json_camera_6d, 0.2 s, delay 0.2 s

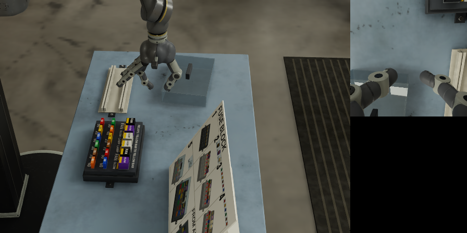R -54 -107 1779, 0 77 64, -99 -9 11, 34, tips 0 -30 175, 30 124 157, 0 28 178, -30 123 159. Camera 2027, 0 -77 -64
{"arm": {"position": [-0.054, -0.107, 1.779], "rotation": [-0.138, 0.630, -0.764, -0.990, -0.086, 0.108], "gripper": 0.034, "thumb": [0.000, -0.030, 0.175], "index": [0.030, 0.124, 0.157], "middle": [0.000, 0.028, 0.178], "ring": [-0.030, 0.123, 0.159]}}

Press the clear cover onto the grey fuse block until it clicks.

{"arm": {"position": [0.000, -0.161, 1.843], "rotation": [-0.161, 0.630, -0.760, -0.987, -0.101, 0.126], "gripper": 0.034, "thumb": [0.000, -0.030, 0.175], "index": [0.030, 0.124, 0.157], "middle": [0.000, 0.028, 0.178], "ring": [-0.030, 0.126, 0.156]}}
